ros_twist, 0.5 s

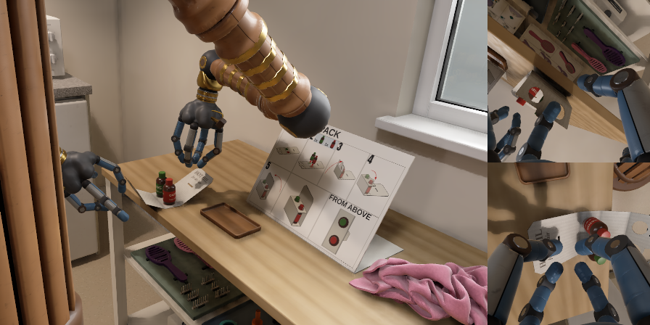R 613 -119 120, -16 15 -98, 1 99 15, 32, tips 0 -26 179, 25 0 178, 0 26 179, -25 0 179. L 456 57 41, 50 -50 -71, -51 49 -71, 42, tips 0 30 179, 146 0 157, 0 -31 179, -146 0 157. Base. Camera -530 -529 603, 91 20 -37, 24 -97 6

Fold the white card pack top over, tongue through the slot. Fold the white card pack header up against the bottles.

right_twist: {linear: {x: 0.144, y: -0.101, z: -0.075}, angular: {x: 0.33, y: 0.34, z: 0.00}}
right_gripper: {position: 0.032}
right_thumb: {thumb_x: 0.000, thumb_y: 0.000, thumb_z: 0.000}
right_index: {index_x: 0.000, index_y: 0.000, index_z: 0.000}
right_middle: {middle_x: 0.000, middle_y: 0.000, middle_z: 0.000}
right_ring: {ring_x: 0.000, ring_y: 0.000, ring_z: 0.000}
left_twist: {linear: {x: 0.006, y: -0.007, z: 0.001}, angular: {x: -0.01, y: 0.00, z: 0.00}}
left_gripper: {position: 0.042}
left_thumb: {thumb_x: 0.000, thumb_y: 0.000, thumb_z: 0.000}
left_index: {index_x: 0.000, index_y: 0.000, index_z: 0.000}
left_middle: {middle_x: 0.000, middle_y: 0.000, middle_z: 0.000}
left_ring: {ring_x: 0.000, ring_y: 0.000, ring_z: 0.000}
cmd_vel: {linear: {x: 0.000, y: 0.000}, angular: {z: 0.000}}
